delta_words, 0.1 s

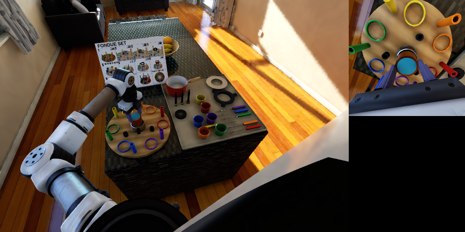R -194 591 512, 0 100 0, 50 0 86, 57. Base. Camera 1434, 0 76 65, 100 0 0

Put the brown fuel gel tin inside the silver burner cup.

R right 1 down 5 close 11
